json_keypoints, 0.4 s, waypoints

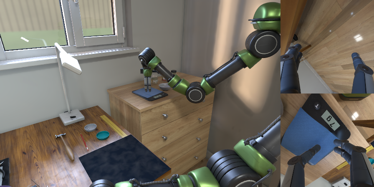R 632 -394 932, -1 -2 -100, -10 99 -2, 34, tips 0 -26 146, 12 25 147, -12 25 147. L 688 442 699, 45 16 -88, -89 4 -45, 126, tips 0 75 145, 12 -74 147, -12 -74 147. Camera 495 678 1324, 16 -92 -37, -99 -16 -3
{"right": {"points": [632.9, -391.3, 1052.1, 634.5, -421.0, 932.7, 629.1, -367.3, 931.5], "thumb": [0.0, -26.2, 145.5], "index": [11.5, 24.9, 146.9], "middle": [-11.5, 24.9, 146.9]}, "left": {"points": [634.2, 422.6, 804.5, 622.8, 445.2, 666.3, 753.2, 439.4, 731.9], "thumb": [0.0, 75.2, 145.4], "index": [11.5, -74.1, 146.5], "middle": [-11.5, -74.1, 146.5]}}

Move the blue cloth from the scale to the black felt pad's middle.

{"right": {"points": [635.5, -393.0, 1014.4, 637.4, -419.6, 894.3, 632.1, -365.6, 894.5], "thumb": [0.0, -26.1, 145.9], "index": [11.5, 25.2, 147.0], "middle": [-11.5, 25.2, 147.0]}, "left": {"points": [633.9, 422.9, 804.3, 622.6, 445.5, 666.1, 753.1, 439.7, 731.8]}}
